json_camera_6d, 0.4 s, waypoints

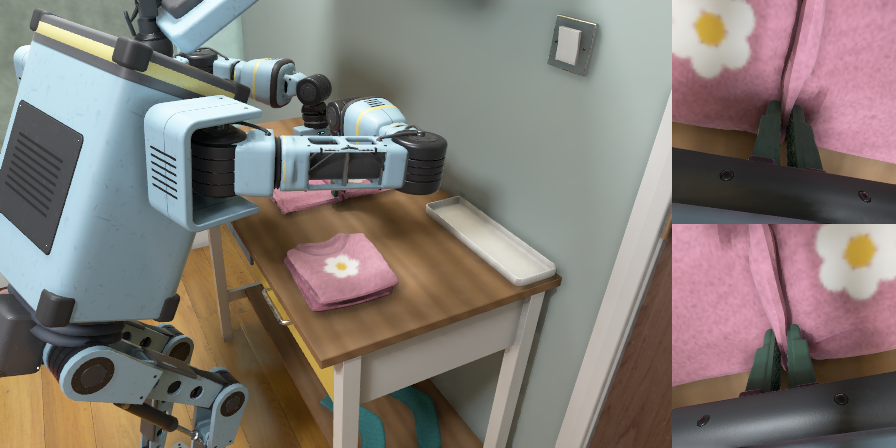R 6 -81 1357, -8 76 64, 90 -22 37, 8. L -40 -135 1444, 6 92 39, -91 21 -35, 8. Base. Camera 659, 1 -85 -52
{"right": {"position": [0.006, -0.081, 1.357], "rotation": [-0.421, -0.613, 0.669, 0.903, -0.215, 0.371], "gripper": 0.008}, "left": {"position": [-0.040, -0.135, 1.444], "rotation": [0.408, 0.331, -0.851, -0.911, 0.213, -0.353], "gripper": 0.008}, "base": [0.000, 0.000, 0.000]}

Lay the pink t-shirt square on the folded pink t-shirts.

{"right": {"position": [0.056, -0.211, 1.304], "rotation": [-0.421, -0.612, 0.670, 0.903, -0.215, 0.371], "gripper": 0.007}, "left": {"position": [0.010, -0.262, 1.392], "rotation": [0.415, 0.328, -0.848, -0.907, 0.216, -0.360], "gripper": 0.007}, "base": [0.000, 0.000, 0.000]}
